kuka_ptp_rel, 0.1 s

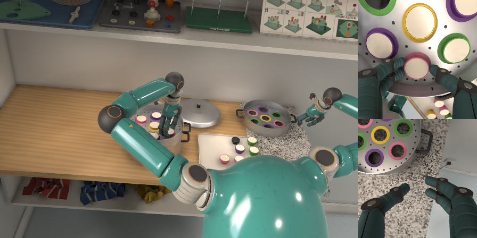R joints 129 120 -99 121 -89 68 -60, 463 -441 111, 41 -2 -91, 0 -100 2, 26, tips 0 -22 146, 12 21 147, -12 21 147. L joints 125 75 -79 109 -70 93 16, 471 198 136, 0 0 -100, 69 -72 0, 40, tips 0 29 146, 12 -28 147, -12 -28 147. Torso joints 390. Base. Camera -638 556 1097, 75 -26 -61, -26 -96 10

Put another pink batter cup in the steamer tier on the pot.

L: PTP_REL {A1 0.25, A2 -0.01, A3 0.16, A4 -0.18, A5 0.24, A6 0.34, A7 -0.03}
L: GRIP(48.8)
L: SET_thumb({thumb_x 0.0, thumb_y 2.6, thumb_z 0.1})
L: SET_index({index_x 0.0, index_y -2.3, index_z 0.1})
L: SET_middle({middle_x 0.0, middle_y -2.8, middle_z 0.1})
